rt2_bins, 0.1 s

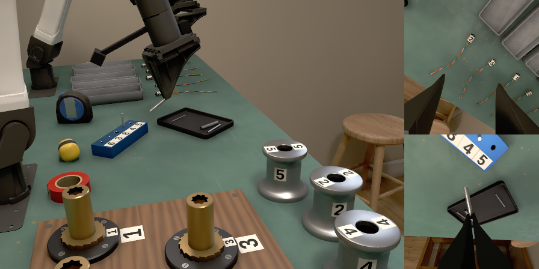R 340 -141 85, 31 -3 -95, -21 97 -9, 5. L 388 133 134, 2 0 -100, -50 87 -1, 75. Camera 227 -897 329, 22 89 -40, 97 -25 -3

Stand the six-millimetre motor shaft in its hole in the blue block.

0 119 123 130 130 115 121 255 128 128 128 128 128 128 0
